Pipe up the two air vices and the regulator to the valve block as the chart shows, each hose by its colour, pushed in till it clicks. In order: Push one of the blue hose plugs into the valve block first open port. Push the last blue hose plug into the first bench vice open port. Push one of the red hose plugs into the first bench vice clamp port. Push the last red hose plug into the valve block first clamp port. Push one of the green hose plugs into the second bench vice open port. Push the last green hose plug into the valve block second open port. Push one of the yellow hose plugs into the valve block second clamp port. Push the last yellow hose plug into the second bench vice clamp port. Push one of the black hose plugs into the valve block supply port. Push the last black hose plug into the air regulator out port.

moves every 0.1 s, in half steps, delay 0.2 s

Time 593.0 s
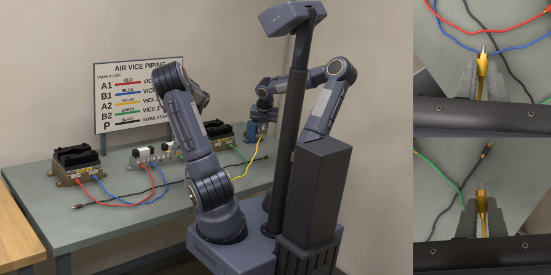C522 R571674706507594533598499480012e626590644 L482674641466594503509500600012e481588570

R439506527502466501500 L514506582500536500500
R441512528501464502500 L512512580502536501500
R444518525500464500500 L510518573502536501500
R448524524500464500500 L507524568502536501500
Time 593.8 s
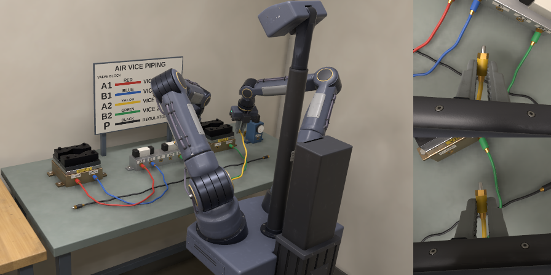C522 R547683719490594532594499533012e622607668 L486683674472594521560500580012e479600592

R462560525499468502500 L496562548500534500500
R464572526500470500500 L492572546500530500500e479558542
R471574523500480500500 L488574538502520501500
R476566519502490501500 L487568527502510501500
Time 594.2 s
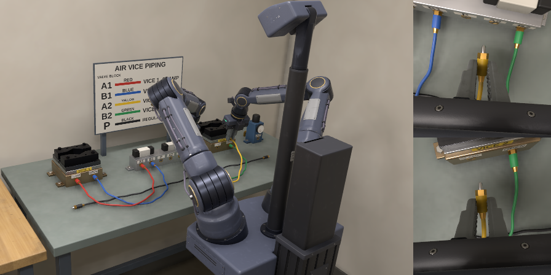C522 R538697725482594528583500555012e618619678 L485696685478594527578500563012e475611601

R486552513 L490552516
R492536508e489532518 L494536509
R497516503 L497518503
R500504500 L498504499
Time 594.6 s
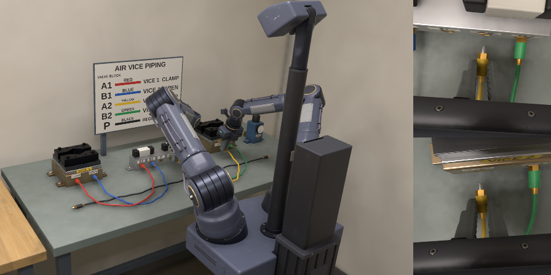C522 R535709729480594528581499559012e615628683 L483709690479594528581500559012e474618607

hold
hold
R494496500 L497498503499502498500
R488496505501500502500 L494498507499504498500
R488496507 L492498508499504498500
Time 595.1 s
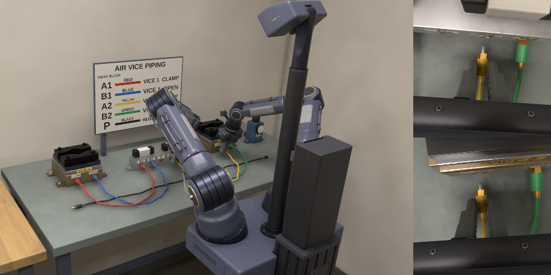C522 R535710729480594528581500559012e614628684 L483709691479594528581500559012e474619607

R492496508 L492498508
R491498510 L491498510
R489498510 L491498510
R486498513 L488498515
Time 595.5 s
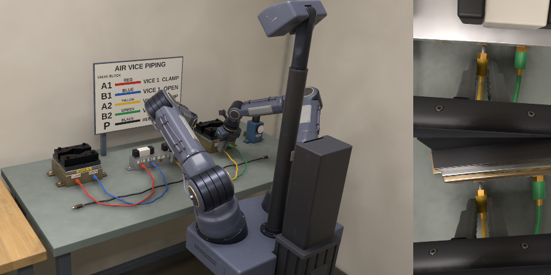C522 R533710731480594528581500559012e613630685 L481710693481594528582499557012e473621608

R485498517 L487498519
R483498518 L484498521
R482498520 L484498521
hold
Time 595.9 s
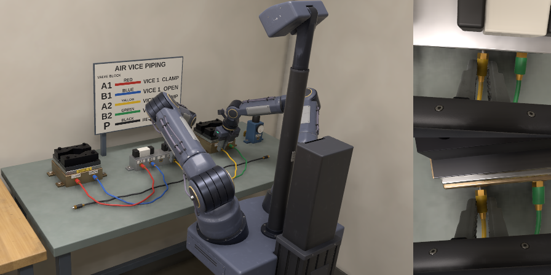C522 R532710732481594527581500559012e610631685 L480709694482595526582500558012e473624610

hold
R495496505 L497498505
R501496496 L503498497
R502496494 L503498495
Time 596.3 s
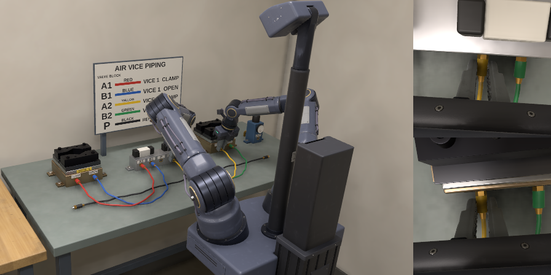C522 R531710733481594527581500559012e610631686 L480710695482595526582500558012e473624610

hold
hold
R499496496500500500520 L501496496500500500520
hold
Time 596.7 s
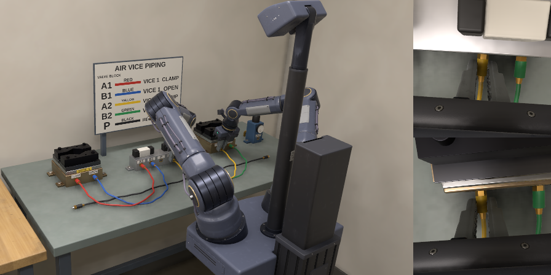C522 R531710733480594528581500559012e611630685 L480710695481594528582499558012e473622609

hold
hold
hold
hold
R501498498 L499496496
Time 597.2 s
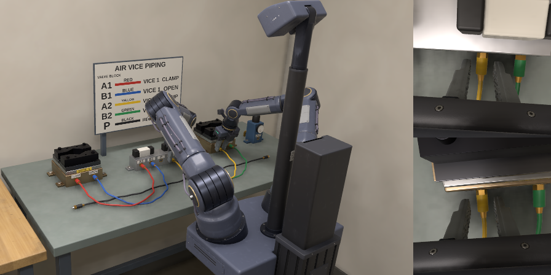C522 R531709732480594528581500559032e611630685 L480709695481594528582500558032e474622609

R503490495 L505480489
R507480489 L509458475e495476480
R510470484 L507438456500496500500e492458461
R515464481 L495428439500488500500e491444448
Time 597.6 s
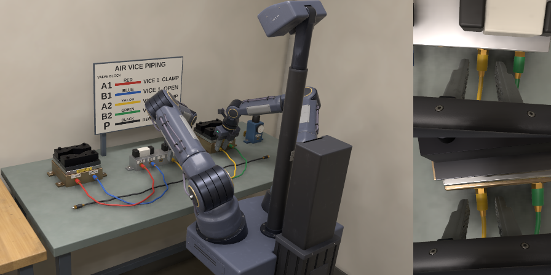C522 R532708732480594528581500559032e612628684 L481705692481594528582500558032e473619606

R517464482502504501500 L480440428500478500500e492444444
R519468484500512500500 L464458424500468500500e491454446
R521474489500522500500 L453480428500464500500
R523474490500530500500e506478485 L447492432500464500500
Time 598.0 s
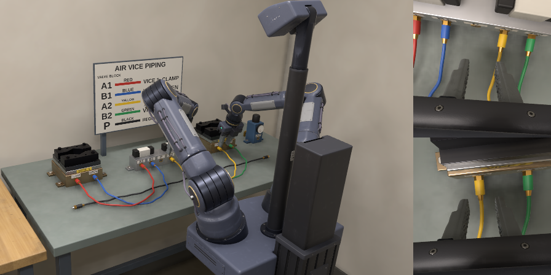C522 R536701728481594529583500555032e616622681 L478693678477594525572499569032e471607594

R526476488500534500500 L446498436498466499500
R529480491500536500500 L448502439498466499500
R531484492502536501500 L446504438500466500500
R531486492502536501500 L448502439500466500500
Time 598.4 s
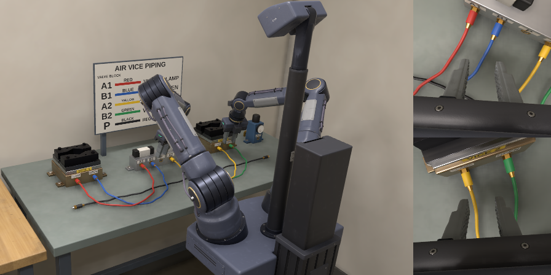C522 R541696727488594533594500533032e617617677 L466692665471594517551500586032e470602585

R533486492501536498500 L448502439500466500500
R535490493501538498500e498486491 L446502438499466502500
R535492495500538500500e502490494 L448504439498466499500
R534494497500536500500e500490494 L449502441498466499500
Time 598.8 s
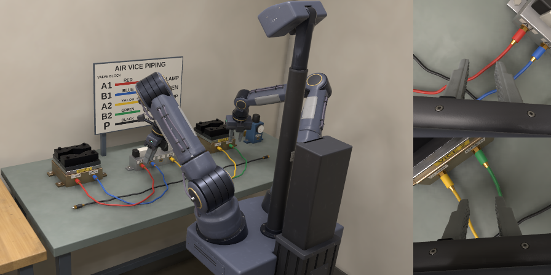C522 R548694726497593536600500510032e617612674 L456693653468594511530499595032e469599580

R535498495500536500500e498492493 L448502439500466500500
R535500495500536500500 L448502437500466500500
R536500497500536500500 L448502437500466500500
R536500497501536498500 L450504439499466502500e487500478
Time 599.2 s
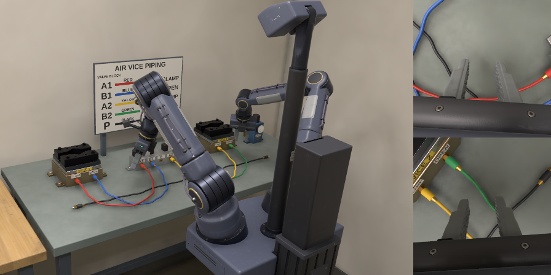C522 R556693725508593535598500478032e617609672 L443694639467594501502500600032e468596572

R536502497501536498500 L448504439499466502500
R534502497500536500500 L450502439500466500500
R536502497502536501500 L452502440500466500500
R536502497502538501500e501504502 L450502439498466499500
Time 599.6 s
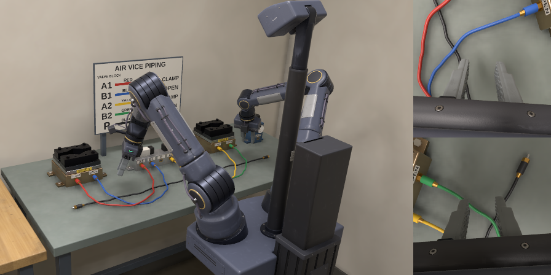C522 R564694725517593531588500453032e617608671 L432695626467594492476500597032e466596566

R534504497500536500500 L452502440500466500500
R536504497500536500500 L448502437500466500500
R536502495501534498500 L448504437500470500500
R535502495501530498500 L448504439499474502500
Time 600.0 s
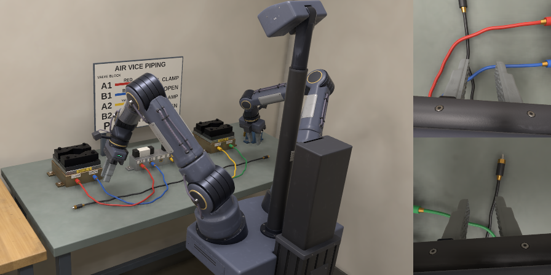C522 R571695725525593526572500430032e617608670 L421695612471594484452500588032e464596562

R530502497500520500500 L455502445499482502500
R525502498500510500500 L466500458500492500500
L481500476
L494500490
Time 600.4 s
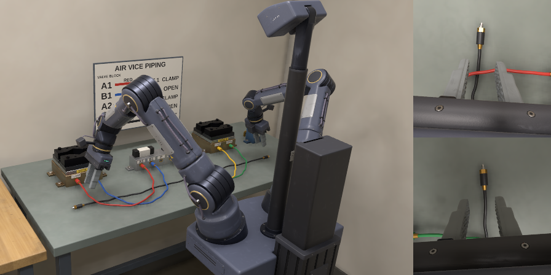C522 R578696724529593522559500420032e618607670 L411696601473594480440500580032e463597559

hold
R502498499
R502498499
hold
R502500501 L502498501
hold
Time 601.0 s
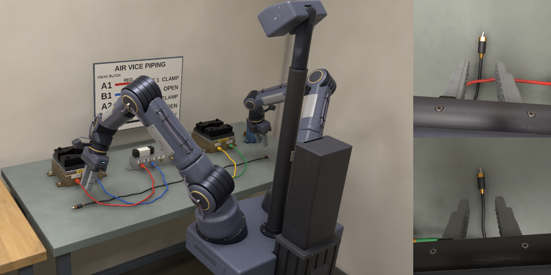C522 R578696724530593522559500420032e618607669 L410696600473594480440500580032e463597558

hold
R502498499
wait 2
R506514502 L497514495
R511532505 L492532492
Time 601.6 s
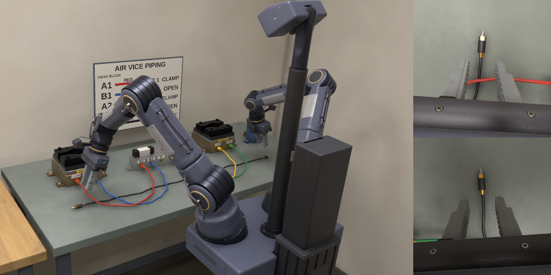C522 R579696725530593522559500420032e618607670 L410696600473594480440500580032e463597559

R516550508e507530520 L487550486e475526510
R518560511499498502500 L484560483499498502500e470530511
R518558511 L485556486
R516548510 L488546489
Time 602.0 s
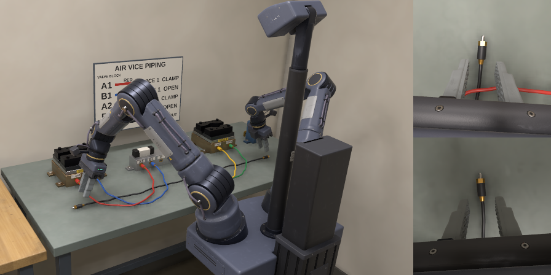C522 R581706727529593521560500420032e620613673 L408706598473594479440500580032e458601560

R511532507 L492532492
R507520504 L494522492
R504510501 L497510495
hold
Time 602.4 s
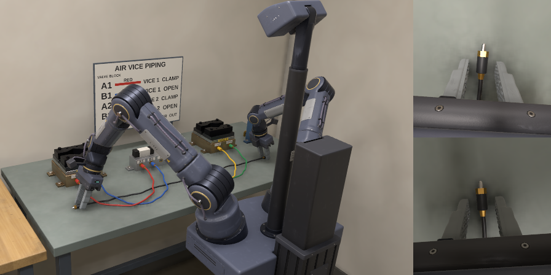C522 R584714729529593521560500420032e620617676 L405714596472594479440500580032e455605563

hold
R502500499501500498468 L501502496500500500468
hold
hold
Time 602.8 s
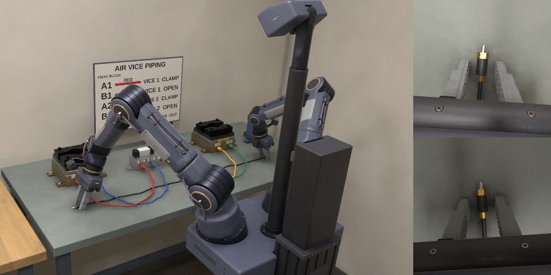C522 R584715729529593522560500420032e620617676 L405714596472594479440500580032e455605563

hold
hold
hold
L501502496
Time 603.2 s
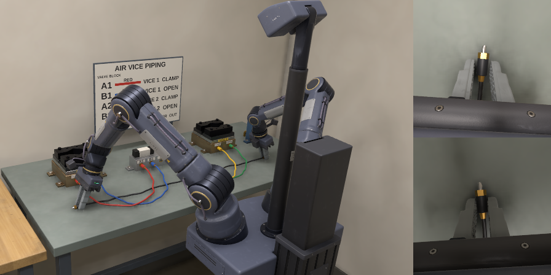C522 R584715729529593522560500420013e620617676 L405714597472594479440500580013e455605563

hold
R503498497 L502500494
R509480488 L509482488
R516458479 L518460480
R523430467e524452455 L526430472
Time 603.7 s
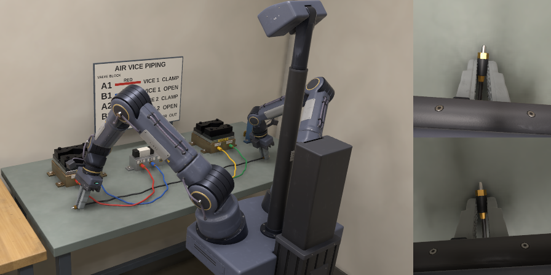C522 R585713728529593522560500420012e620615675 L406713595473594479440500580012e456604562

R531414461 L534414464
R534408457 L537406460
R536406456 L539404461
R536408456500500500500 L539408461498502499500
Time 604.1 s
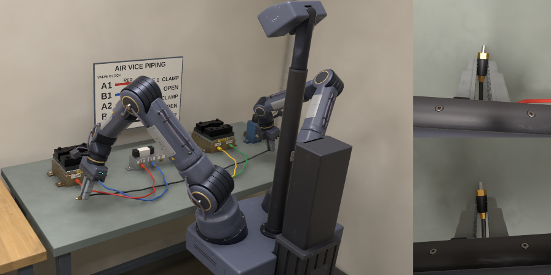C522 R591696720529593522560500420012e625602662 L413696589472594480440499580012e467593551

R534410457500494500500 L539410463498506499500
R530420466498482499500 L536420472498518499500
R524434479498470499500 L534434488501530498500
R517448492500464500500 L535448507501536498500
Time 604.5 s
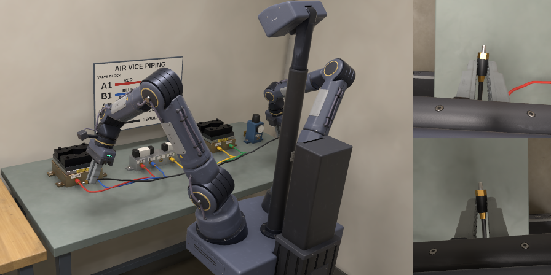C522 R597679712528593524563501422012e626592647 L420679582471594480443500582012e478586542

R511458499500464500500 L537458518500536500500
R508464508500464500500 L539464533500536500500
R506466516500464500500 L544468545500538500500
R504472526500464500500 L549472558500538500500
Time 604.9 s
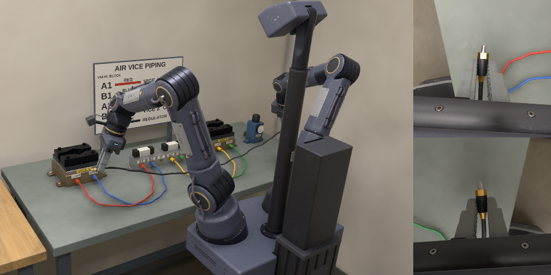C522 R600668712520593530583500444012e623583630 L429668586467594490470500595012e490582533

R502476532500464500500 L552476570500538500500
R499482537499464502500 L554482578500536500500
R497486543500464500500 L558486588501534498500
R496490547502466501500e522518533 L556490593501532498500
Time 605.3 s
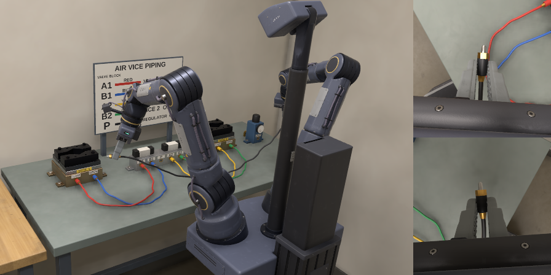C522 R600663719511593534595500469012e623583630 L440663600465594499498500600012e490582533

R494492548502470501500 L554492593500530500500
R494494548500472500500 L556496595502530501500
R490498547500474500500 L552500592502528501500e464514557
R491502549502474501500 L550504592500526500500
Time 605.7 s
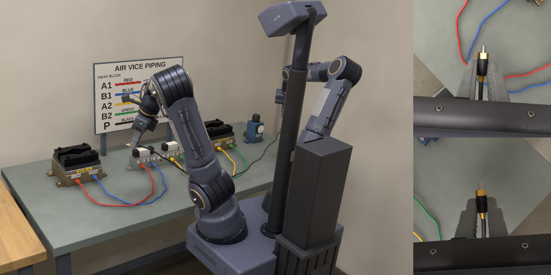C522 R599661729503593536600500492012e628588638 L452661621466594507521501598012e484583543

R489506551502472501500 L550508594500528500500
R487514548500472500500 L550514594502530499500
R487522550500470500500 L547522595502532499500
R485532550502468501500 L540532591500532500500
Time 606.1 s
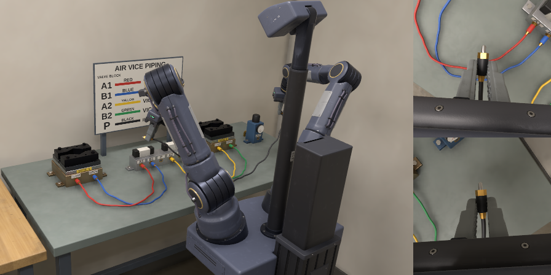C522 R597663741495593536599500513012e632596649 L463663642469594514541500591012e477587559

R485542550502466501500 L538542591500534500500
R483552547502466501500 L533554585502534501500
R482560545500466500500e509568560 L529562578502534501500
R481570542500466500500e507576560 L522574572502534499500e478552569
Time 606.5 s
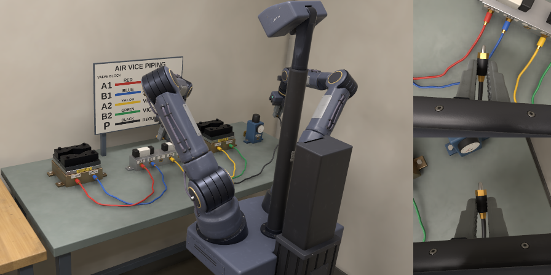C522 R593673752486593534593500537012e634607661 L471673663473594521562501578012e474594576

R482580539502470501500 L514582564502532499500
R481588534502476501500 L505590553502524501500
R482588530500486500500 L499590541502516501500
R483586525 L496588532
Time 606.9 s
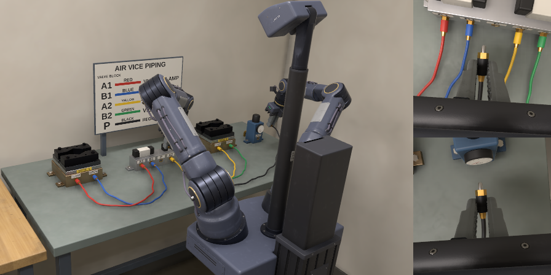C522 R589690761479593530582501557012e635623673 L475690677478594526578500562012e470605591

R487574517502498499500 L490576522
R491554510 L493558513e492540529
R494538507 L492540506500500500500
R498518501 L496518501
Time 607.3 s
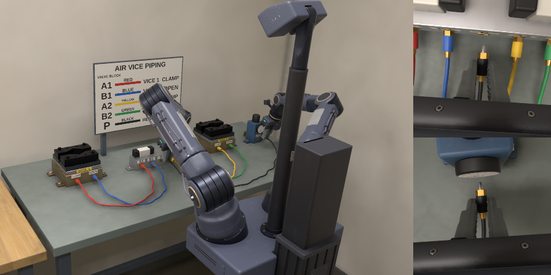C522 R586707766478593529580500560012e632633679 L474707683479594527580500559012e469615600

L499504498
hold
hold
hold
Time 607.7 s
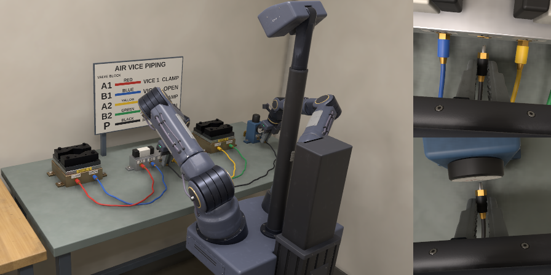C522 R586710767478593530580500559012e631634680 L473710684480594527580500559012e469617601

hold
R499496498 L499498498
R497496497
L499498496
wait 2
L499500498
hold
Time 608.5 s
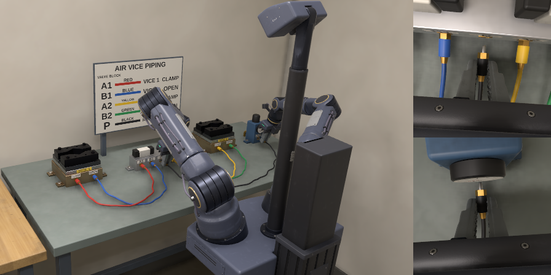C522 R586710767478593530580500559012e631634680 L473710684480594527580500559012e468617601

hold
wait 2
R498496501 L498496501502502501500
R494496507 L496496507
R491496510 L493496511
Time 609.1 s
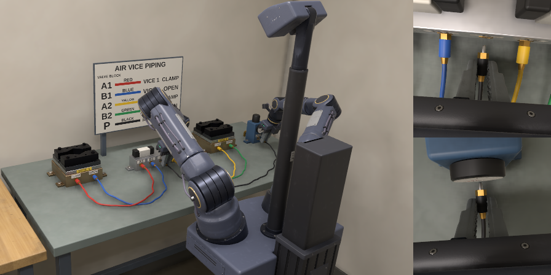C522 R586710767478593530581500559012e631634680 L473710684480594527580500559012e468617601

R491498510 L491498510502500501500
R492496508 L491498510
R491496510500498500500 L489498512
R488496513 L488498515
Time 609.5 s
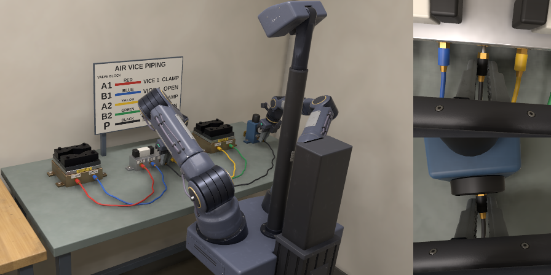C522 R584710769479593529581500559012e628636682 L471710686479594528581500559012e468618602

R485496517 L485498519
R485496519 L484498521
R482496520 L484498523
R486496515503502503500
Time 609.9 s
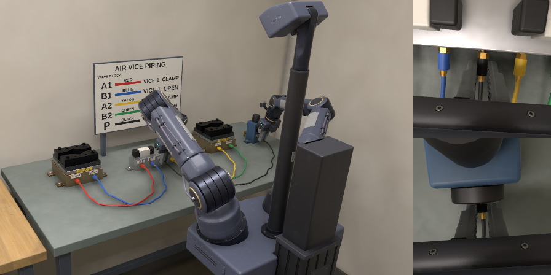C522 R583710770479594527580500560012e626638684 L470710688480594527581500559012e468620603

R489496512 L488498515
R495496503e516502496 L494498507
R502496494 L501498498
R502496492 L501498496
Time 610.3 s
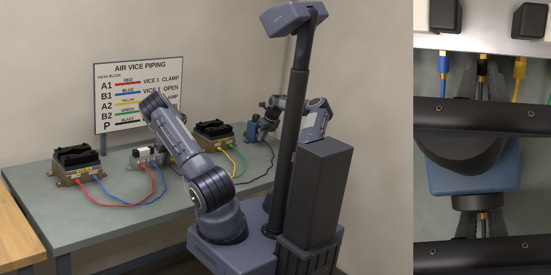C522 R583710771479594527580501559012e625639684 L470710688480594527581500559012e468620603

hold
hold
R502496494500498500520 L499498498500500500520
hold
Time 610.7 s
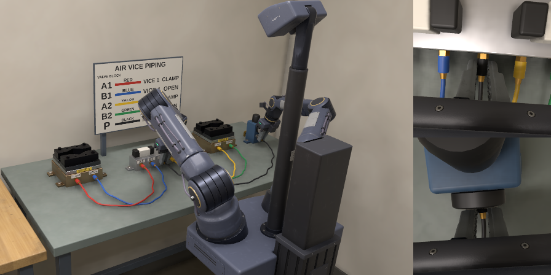C522 R583710771478593529580500559012e627638683 L470710688479594528581500559012e468618602

R502496494500500500500
hold
hold
hold
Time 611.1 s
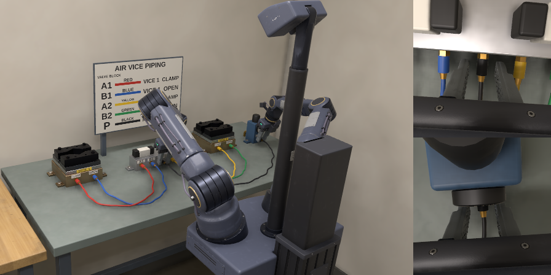C522 R583710770478593529580500560032e628638683 L470710688479594528581500559032e468619602

R501494496 L501496496
R505476489 L507478487
R514456479 L514458479
R524434465 L523434467
R531418454 L531418454e504448453
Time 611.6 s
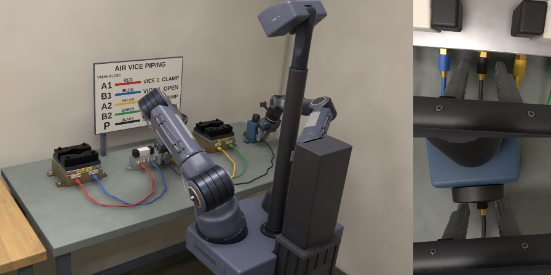C522 R584707769478593529580500560032e630634681 L471707686479594528581500559032e469615600

R534412449 L535414447
R537414446 L535416445500500500500
R538424444 L537424446
R537430446e526454447 L537430446
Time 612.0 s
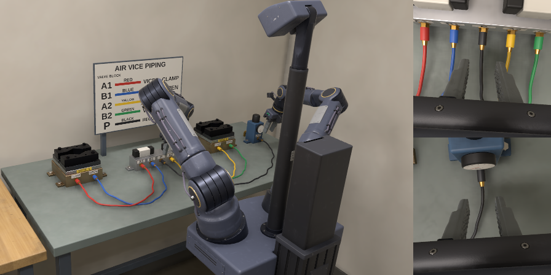C522 R591689760478593529580500560032e637620670 L478690677479594529581500559032e471603589

R531444454 L533444455
R524460465 L524460465
R511476480 L512478478
hold
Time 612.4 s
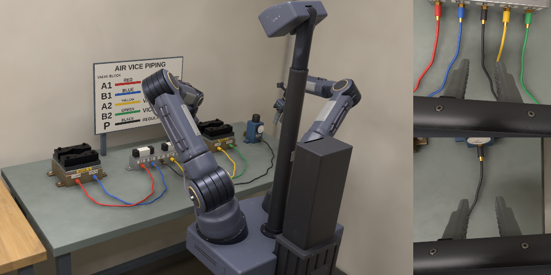C522 R598677750478593529580500560032e641612661 L485677668479593529581500559032e474596580

hold
hold
hold
hold
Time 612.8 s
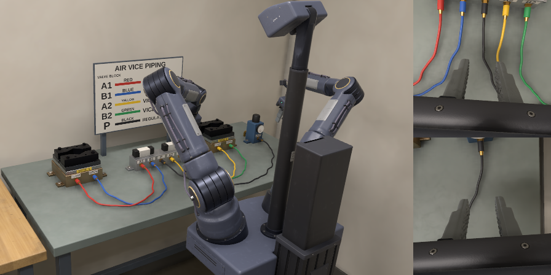C522 R599675748478593529580500560032e642610659 L487675665479594528581500559032e475594578

hold
hold
hold
hold
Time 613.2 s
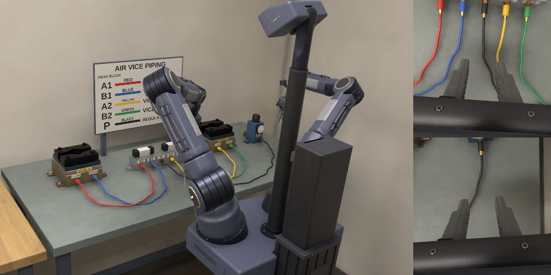C522 R599675748478593529580500560032e642610659 L487675665479594528581500559032e475594578

hold
hold
hold
hold
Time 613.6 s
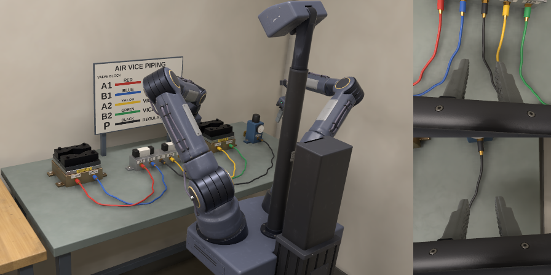C522 R599675748478593529580500560032e642610659 L487675665479594528581500559032e475594578

done
